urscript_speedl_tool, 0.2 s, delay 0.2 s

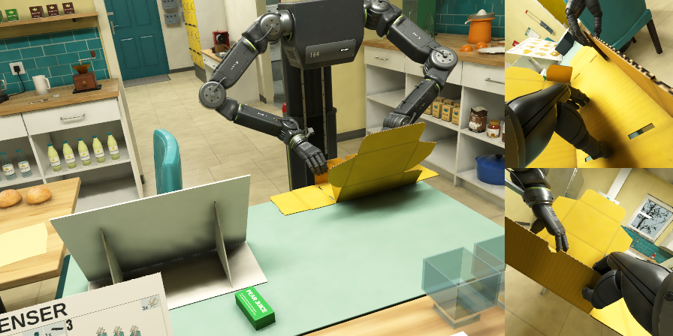R 177 586 1305, 36 90 -26, 30 -38 -88, 4, tips 10 33 101, 17 49 104, 4 49 103, -11 50 102, -23 52 92. L 339 623 1262, 2 99 -12, 90 3 43, 79, tips 12 7 103, 18 -85 105, 3 -84 105, -10 -86 102, -23 -84 88. Base. Camera 636, -4 39 92, 99 11 0

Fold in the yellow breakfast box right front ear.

speedl(in_tool([-0.079, 0.039, -0.009, -0.06, -0.04, 0.16]), a=5) # right
rq_move(235) # right
set_thumb([-0.004, -0.029, 0.007]) # right
set_index([-0.003, 0.030, 0.007]) # right
set_middle([0.000, 0.018, 0.004]) # right
set_ring([0.000, 0.016, 0.000]) # right
set_little([0.000, 0.016, 0.000]) # right
speedl(in_tool([0.000, 0.004, 0.000, 0.00, 0.00, 0.00]), a=5) # left
rq_move(13) # left
set_thumb([0.000, 0.000, 0.000]) # left
set_index([0.000, 0.000, 0.000]) # left
set_middle([0.000, 0.000, 0.000]) # left
set_ring([0.000, 0.000, 0.000]) # left
set_little([0.000, 0.000, 0.000]) # left
set_base([0.000, 0.000, 0.00])
